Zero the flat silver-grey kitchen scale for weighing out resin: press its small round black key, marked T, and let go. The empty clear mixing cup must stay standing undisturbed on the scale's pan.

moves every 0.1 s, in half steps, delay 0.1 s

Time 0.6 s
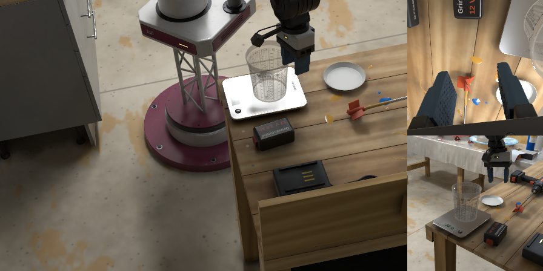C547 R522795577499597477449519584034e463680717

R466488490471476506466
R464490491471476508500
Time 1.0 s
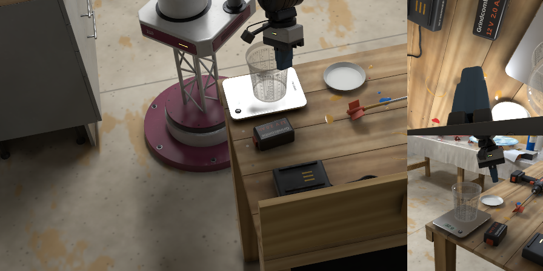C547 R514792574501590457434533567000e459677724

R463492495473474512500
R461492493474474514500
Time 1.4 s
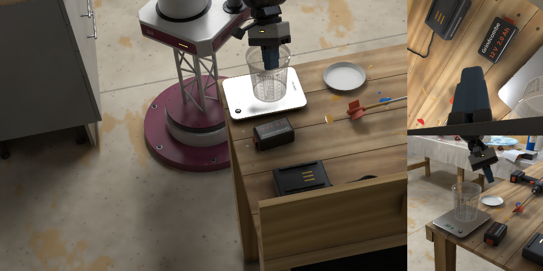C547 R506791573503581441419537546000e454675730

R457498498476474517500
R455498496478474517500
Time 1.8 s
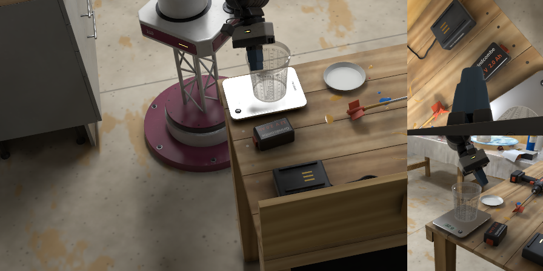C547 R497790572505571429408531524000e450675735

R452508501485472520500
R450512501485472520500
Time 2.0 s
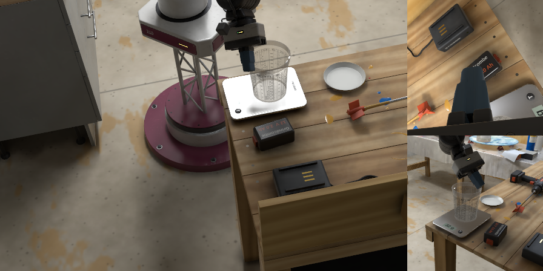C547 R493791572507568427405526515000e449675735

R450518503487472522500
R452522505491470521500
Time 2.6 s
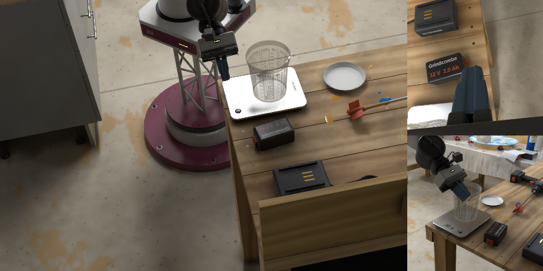C547 R477800574520563425403503476000e443678737

R467544509500464514500
R471548508501464510500
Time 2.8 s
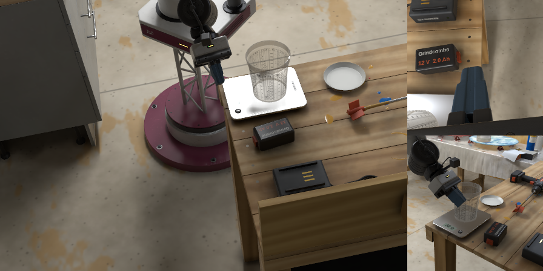C547 R473805575526564428407497464000e442677734

R477548509503462508500
R481548511503462506500
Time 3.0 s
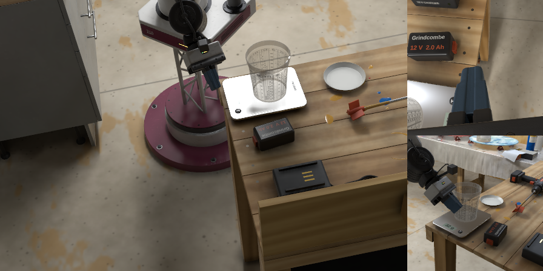C547 R471810576534565433413495451000e440677729

R485548510504462501500
R487548512504462497500
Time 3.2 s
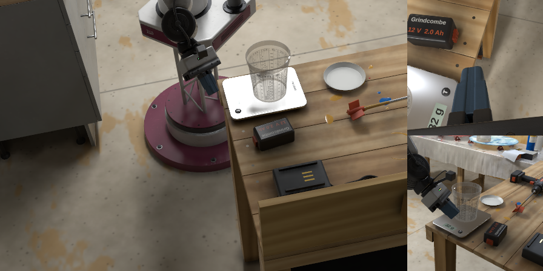C547 R469815577543567439421495439000e439678725

R489544512503464495500
R493540509503468495500
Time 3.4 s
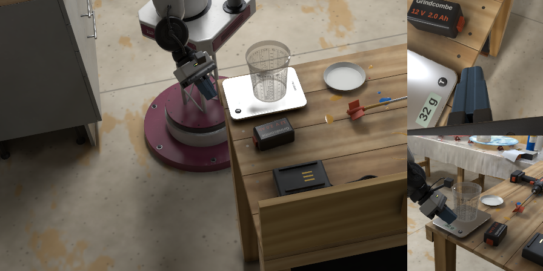C547 R468820578551567446430496429000e438680720

R495532507503474494500
R497522505501480494500
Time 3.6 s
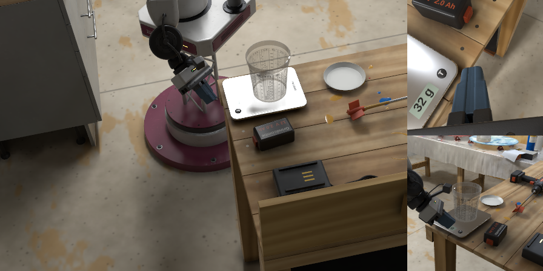C547 R467823579558566452437499422000e436682716

R498512502501488496500
hold
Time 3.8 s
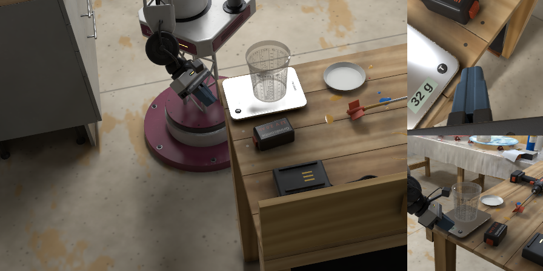C547 R467825580561565455441500419000e436683714

hold
R504502501
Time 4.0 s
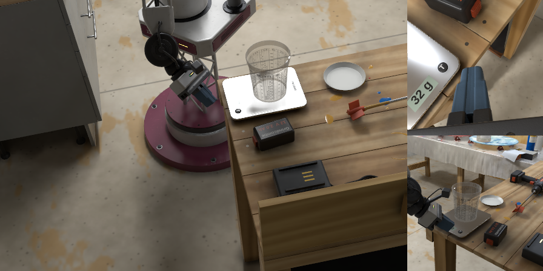C547 R467825580562565456442500419000e436683714

R525508507
R550516511
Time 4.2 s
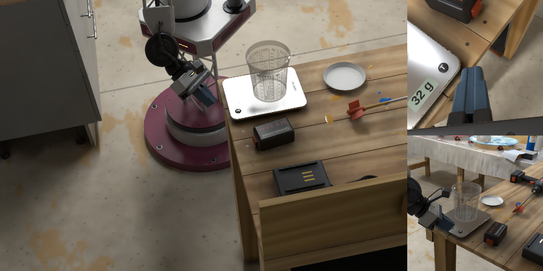C547 R469825580562565456442500419000e436683714

R569524517
R577528518
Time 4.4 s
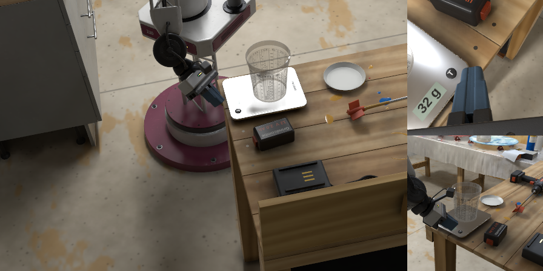C547 R476828582562565456442500419000e439684713

R563534516
R542538510
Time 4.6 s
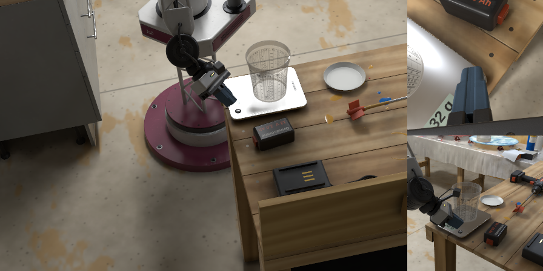C547 R483832584561565456441500419000e442685712

R521532505
R506524503
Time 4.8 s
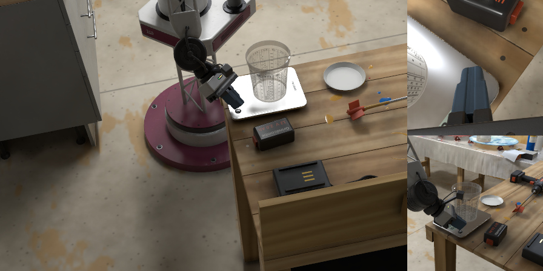C547 R486835584561565456442500419000e443686711

R500516500
R500512500
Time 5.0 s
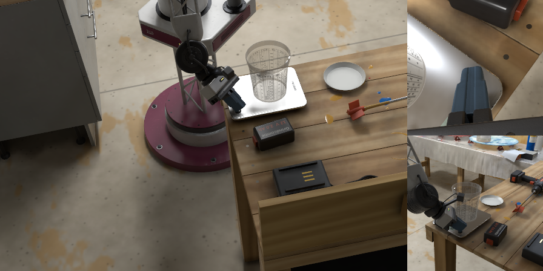C547 R486837584562565456442500419000e443687709

R500508500
hold
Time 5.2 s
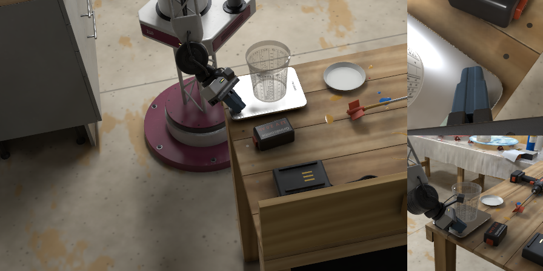C547 R486837584562565456442500419000e443687709

hold
R498492502500500500540
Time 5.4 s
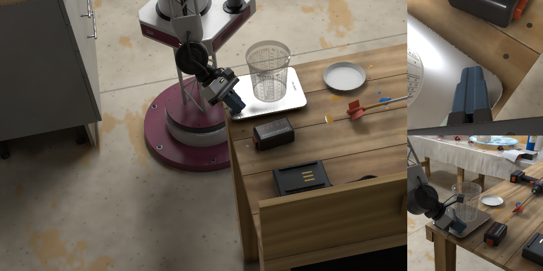C547 R486837584562565456442500419000e443687709

R494474503500500500540
R484452504500500500540
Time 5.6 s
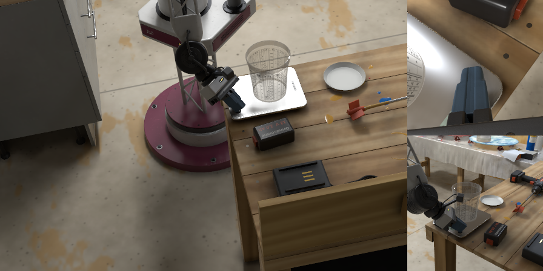C547 R486835585562565456442500419000e443686711

R473438508500500500540
R461432509500500500540
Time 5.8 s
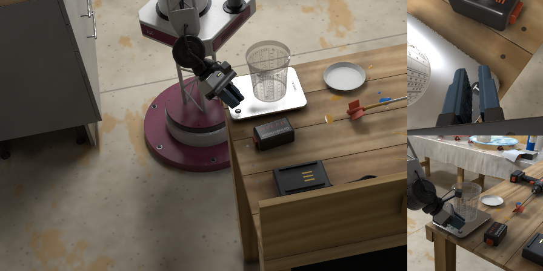C547 R483828585562565455441500419026e441683716

R451434513500500500540
R444438516500498500540
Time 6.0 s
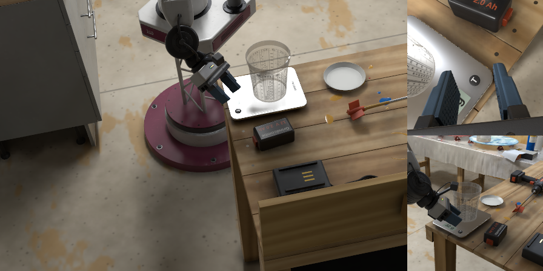C547 R478821587562565455441500419055e439680721

R442444516500498500539
R448454515
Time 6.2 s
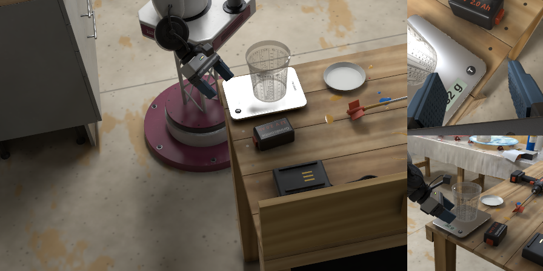C547 R473817588562565456442500419077e438679724

R459466514
R477482507
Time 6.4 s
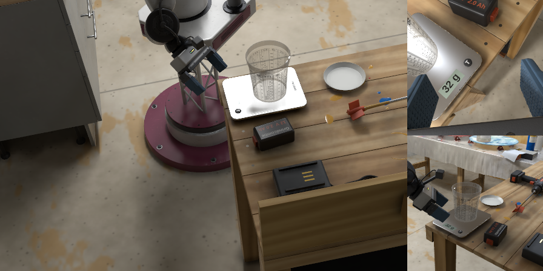C547 R468812590562565456442500419094e436677728

hold
hold
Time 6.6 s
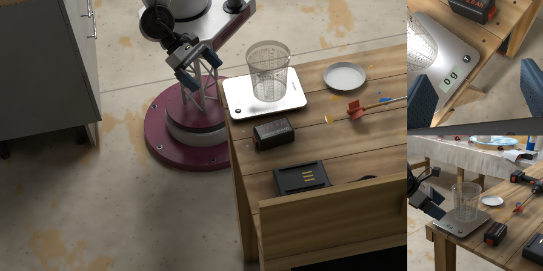C547 R466810590562565456442500418094e435676731

hold
hold
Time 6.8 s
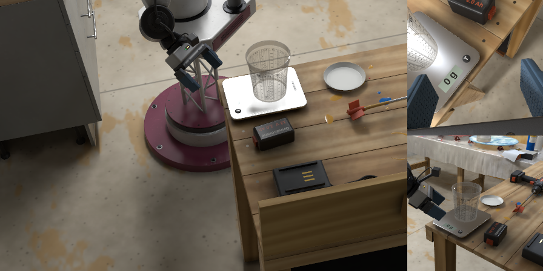C547 R466811590562565456442500418094e435676731

R500500500
hold
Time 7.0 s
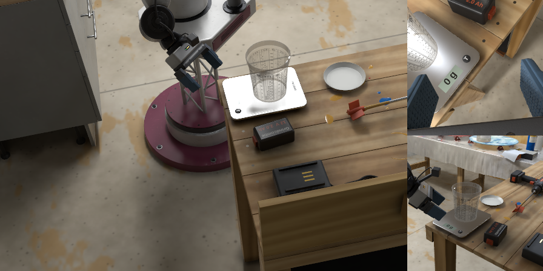C547 R466811590562565456442500418094e435676731

hold
hold
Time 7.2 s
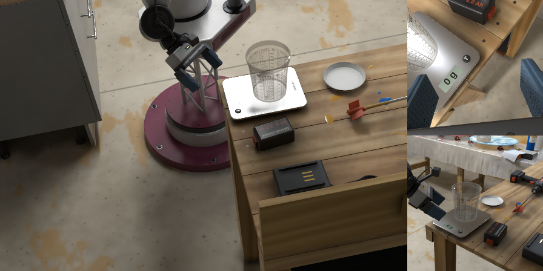C547 R466811590562565456442500418094e435676731

hold
hold
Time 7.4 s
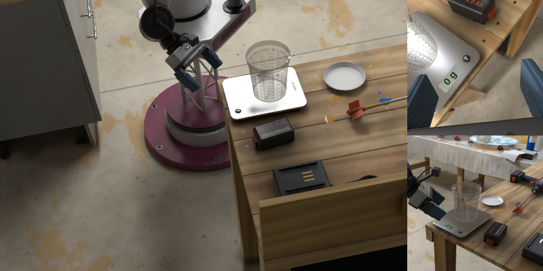C547 R466811590562565456442500418094e435676731

hold
hold
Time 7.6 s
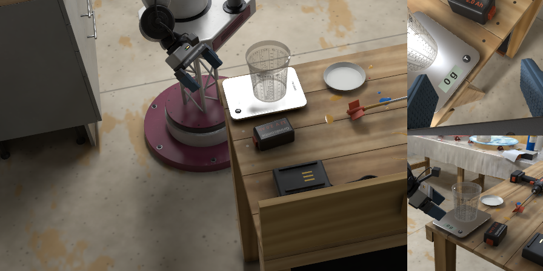C547 R466811590562565456442500418094e435676731

hold
hold
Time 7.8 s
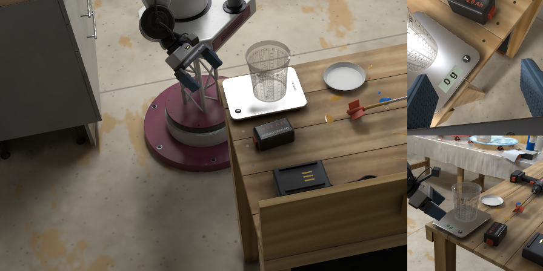C547 R466811590562565456442500418094e435676731

hold
hold
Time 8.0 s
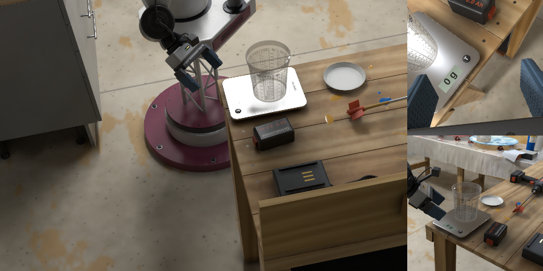C547 R466811590562565456442500418094e435676731

done
